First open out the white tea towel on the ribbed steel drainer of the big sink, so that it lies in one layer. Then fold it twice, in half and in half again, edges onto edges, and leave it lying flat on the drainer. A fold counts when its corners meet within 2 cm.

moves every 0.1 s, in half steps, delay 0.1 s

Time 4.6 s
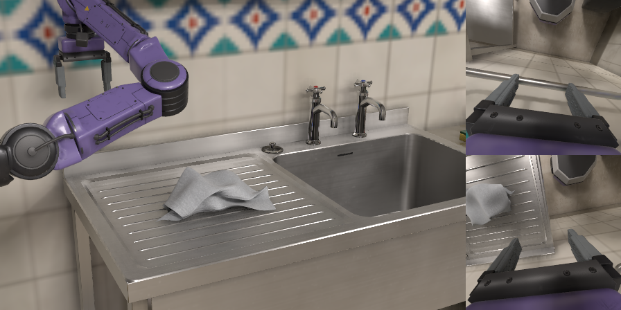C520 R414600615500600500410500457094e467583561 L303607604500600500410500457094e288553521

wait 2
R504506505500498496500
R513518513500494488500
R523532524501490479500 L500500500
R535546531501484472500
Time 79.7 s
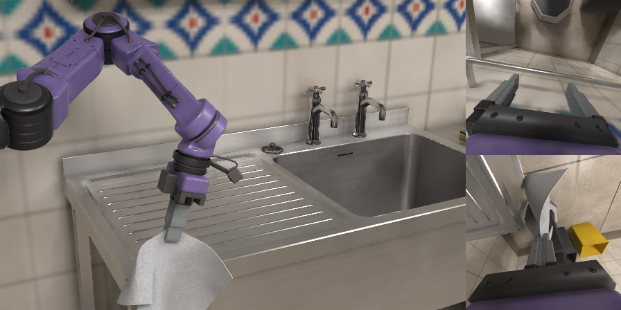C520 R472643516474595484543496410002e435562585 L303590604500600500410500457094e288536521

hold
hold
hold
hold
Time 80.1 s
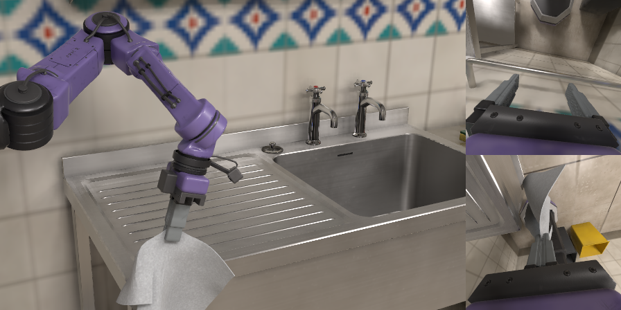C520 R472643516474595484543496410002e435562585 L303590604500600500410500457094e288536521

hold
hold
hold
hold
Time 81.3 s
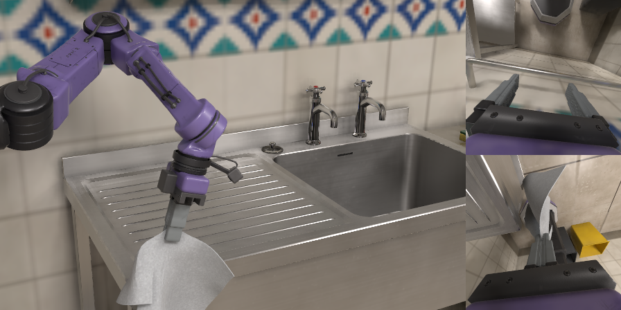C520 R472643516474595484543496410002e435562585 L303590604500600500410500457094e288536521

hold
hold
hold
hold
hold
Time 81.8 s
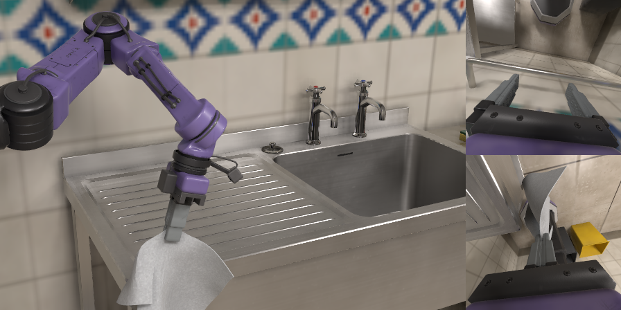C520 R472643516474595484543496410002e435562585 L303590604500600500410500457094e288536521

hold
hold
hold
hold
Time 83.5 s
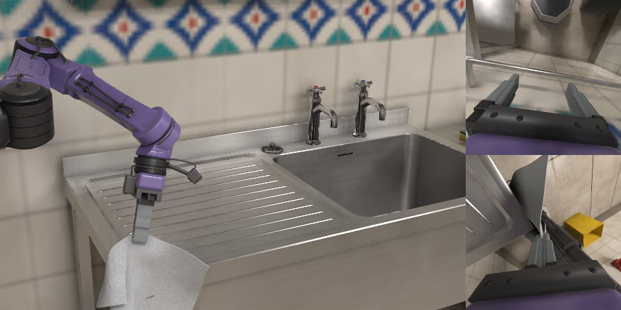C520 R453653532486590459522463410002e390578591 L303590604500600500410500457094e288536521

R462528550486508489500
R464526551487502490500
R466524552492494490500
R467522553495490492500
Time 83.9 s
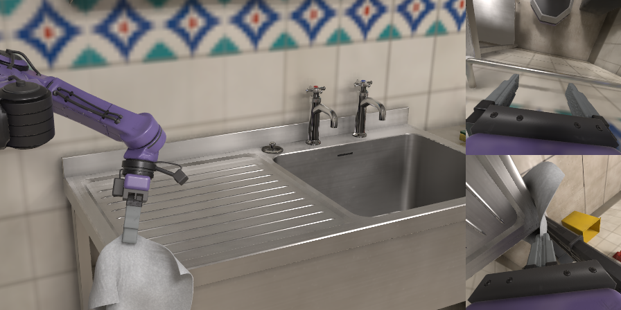C520 R447658541491587452518454413002e375583585 L303590604500600500410500457094e288536521

R467522553495488492500
R467520553495488492500e448492463
R469520554495486492500e459480468
R469520554496486491500e468470471
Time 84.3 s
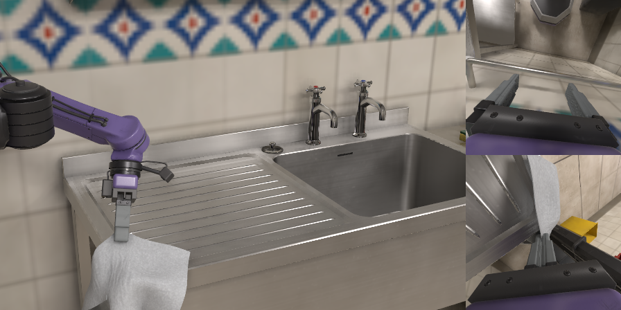C520 R442661549498586450521451415002e366584579 L303590604500600500410500457094e288536521

R470520552496486491500e472476473
R472518549497488493500e479476480
R475514544499490494500e490478486
R483510527498494496500e497484493
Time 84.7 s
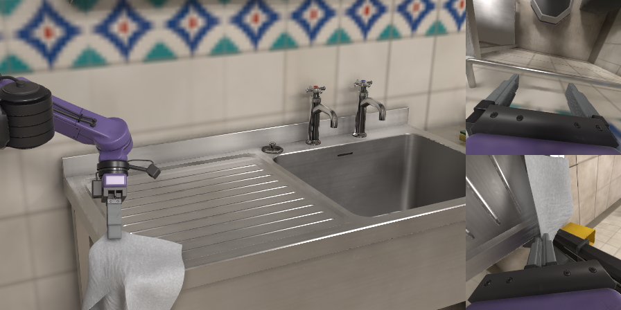C520 R437665558506585448525448418002e360579575 L303590604500600500410500457094e288536521

R492504514
hold
hold
hold
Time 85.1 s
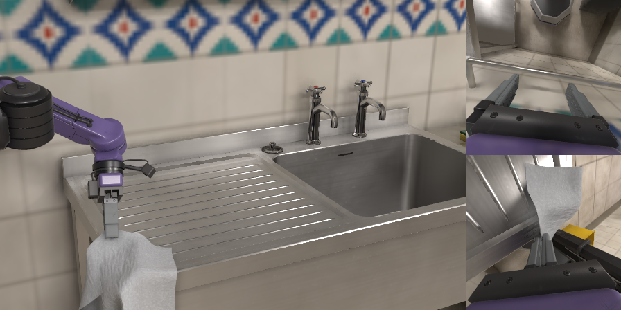C520 R435665561508584447526447419002e360577574 L303590604500600500410500457094e288537521

hold
hold
hold
hold
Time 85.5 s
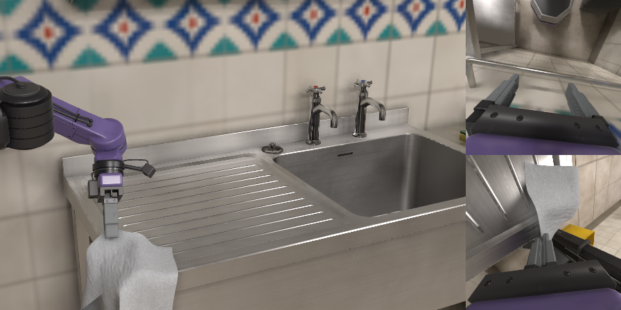C520 R435665561508585447526447419002e360577574 L303590604500600500410500457094e288537521

hold
hold
hold
hold
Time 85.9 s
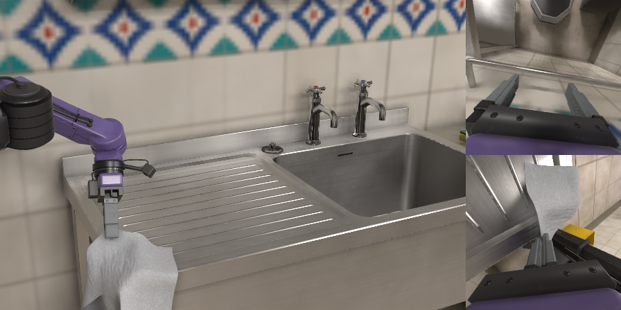C520 R435665561508585447526447419002e360577574 L303590604500600500410500457094e288537521

hold
hold
hold
hold
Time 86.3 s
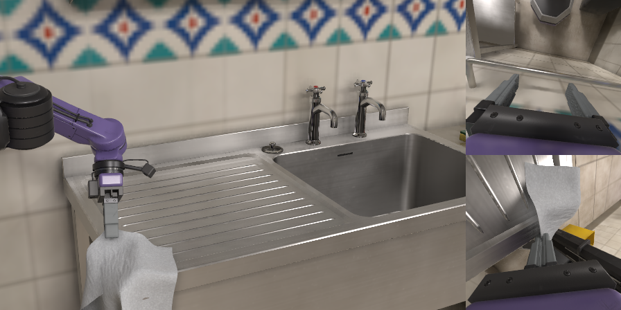C520 R435665561508585447526447419002e360577574 L303590604500600500410500457094e288537521

hold
hold
hold
hold
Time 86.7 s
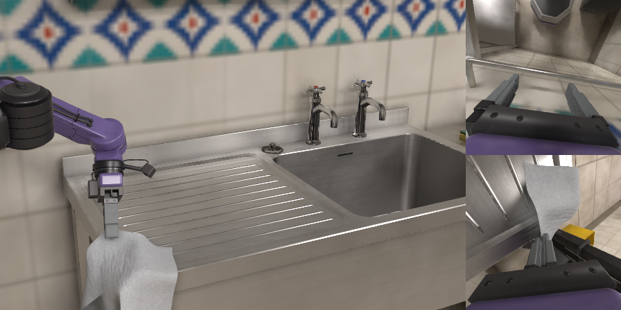C520 R435665561508585447526447419002e360577574 L303590604500600500410500457094e288537521

hold
hold
hold
hold
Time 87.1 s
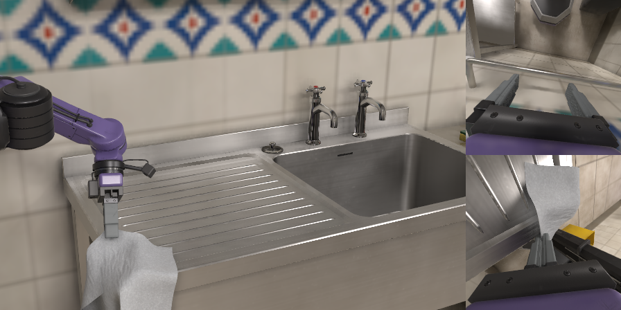C520 R435665561508585447526447419002e360577574 L303590604500600500410500457094e288537521

hold
hold
hold
hold
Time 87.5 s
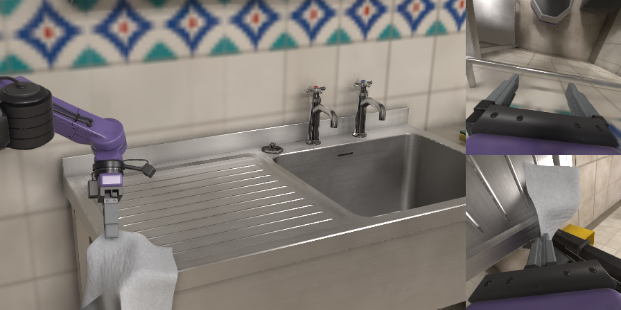C520 R435665561508585447526447419002e360577574 L303590604500600500410500457094e288537521

hold
hold
hold
hold
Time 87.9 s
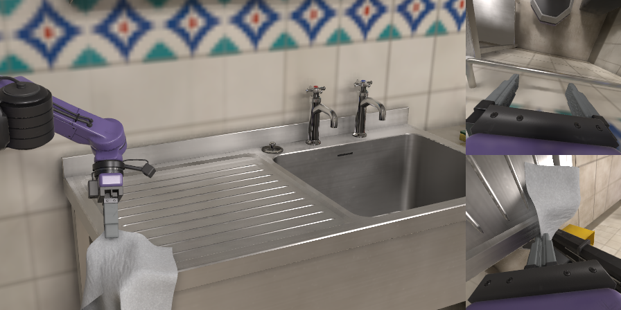C520 R435665561508585447526447419002e360577574 L303590604500600500410500457094e288537521

hold
hold
hold
hold
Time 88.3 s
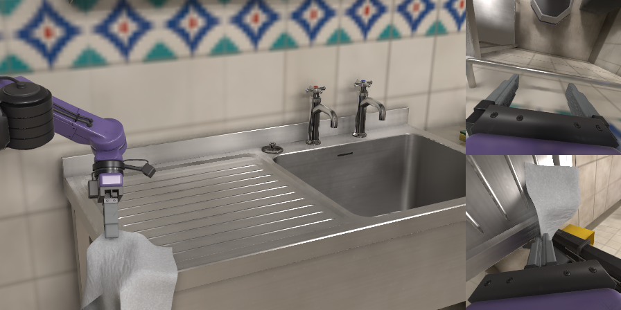C520 R435665561508585447526447419002e360577574 L303590604500600500410500457094e288537521

hold
hold
hold
hold
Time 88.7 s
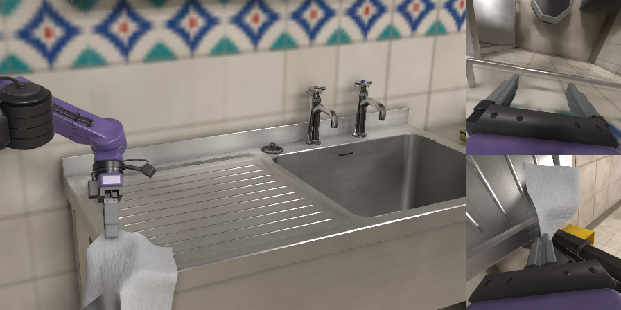C520 R435665561508585447526447419002e360577574 L303590604500600500410500457094e288537521

hold
hold
hold
hold
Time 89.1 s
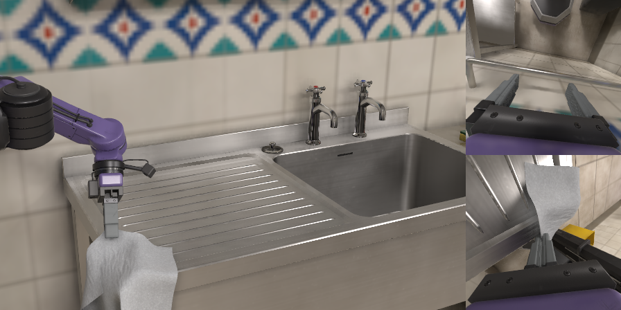C520 R435665561508585447526447419002e360577574 L303590604500600500410500457094e288537521

hold
hold
hold
hold
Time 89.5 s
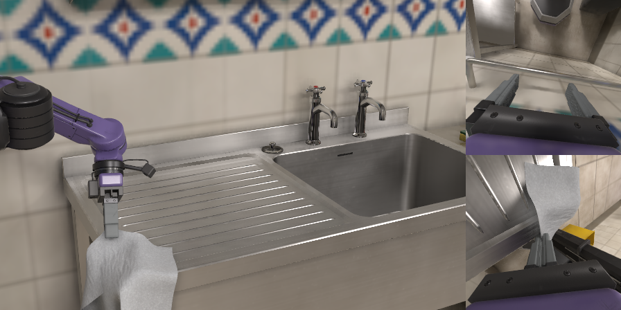C520 R435665561508585447526447419002e360577574 L303590604500600500410500457094e288537521

hold
hold
hold
hold
hold
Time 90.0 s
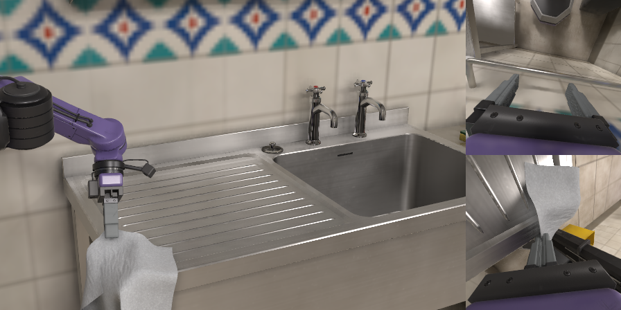C520 R435665561508585447526447419002e360577574 L303590604500600500410500457094e288537521

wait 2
R499500502499512490500e500496500
R497498501497524482500e500494500
R497498501497532475500e500492500
R496498500496534472500e504492500
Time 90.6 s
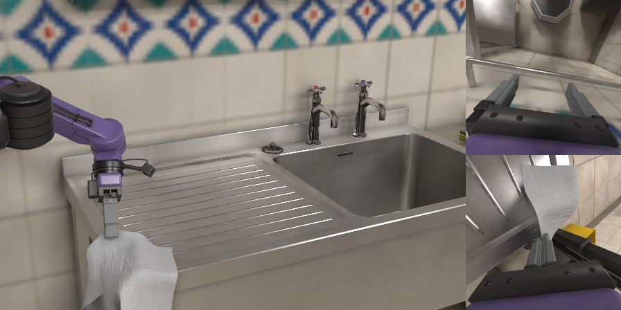C520 R435665561509584446516445418002e360576574 L303590604500600500410500457094e288536521

R496498500496536472500e502492501
R496498500496536472500e503494502
R496498500498536473500e507496504
R496500500498536473500e509496505
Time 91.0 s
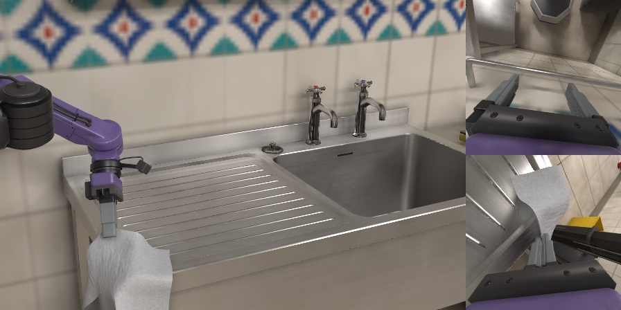C520 R435665561511580442489443419002e360575574 L303590604500600500410500457094e288536521

R496500500498536473500e504492505
R494498501496534472500e510494506
R494498501496534472500e512492507
R494500499496534472500e512496507
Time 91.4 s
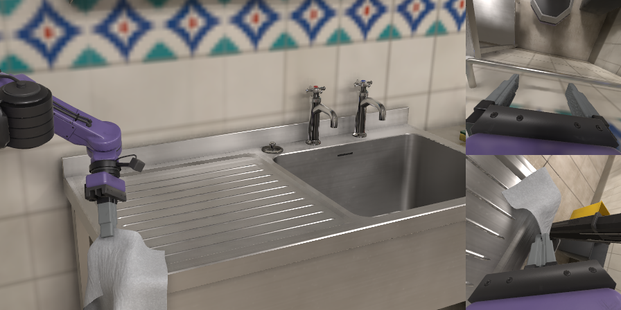C520 R434665561512578438463446425002e362574575 L303590604500600500410500457094e288536521

R496498500496534472500e506494506
R496498500497534470500e504496505
R496498500498532468500e505496503
R496500500499532467500e500496500
